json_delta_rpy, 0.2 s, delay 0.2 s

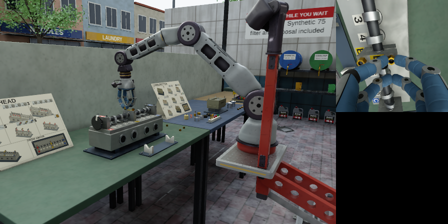R 956 84 201, -1 -7 -100, 100 -9 0, 7, tips 18 -12 146, 18 11 146, -18 5 144, -18 -6 144. Base. Camera 57 1088 441, 53 -83 -20, -84 -54 2

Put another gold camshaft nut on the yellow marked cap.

{"arm": {"position": {"x": -3.9, "y": 4.4, "z": -0.2}, "rotation": {"roll": 0.1, "pitch": 0.0, "yaw": -21.6}, "grip": 0.00, "index": {"index_x": 0.0, "index_y": 1.4, "index_z": 1.0}, "middle": {"middle_x": 0.0, "middle_y": 0.9, "middle_z": 0.9}}}
